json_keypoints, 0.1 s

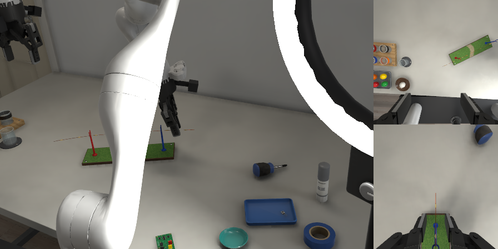R 584 -170 88, 9 -17 -98, -89 -45 0, 35. L 427 169 312, 0 0 -100, 0 -100 0, 85. Camera -303 -716 656, 76 44 -48, 45 -89 -9
{"right": {"points": [573.4, -149.1, 205.9, 608.1, -157.8, 88.2, 559.4, -182.3, 88.3]}, "left": {"points": [427.2, 169.4, 431.7, 427.2, 116.8, 311.7, 427.3, 222.2, 311.7]}}

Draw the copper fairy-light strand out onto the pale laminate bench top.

{"right": {"points": [572.9, -149.2, 202.9, 608.1, -157.7, 85.3, 559.4, -182.3, 85.2]}, "left": {"points": [427.4, 169.5, 431.6, 427.3, 116.8, 311.6, 427.4, 222.2, 311.6]}}
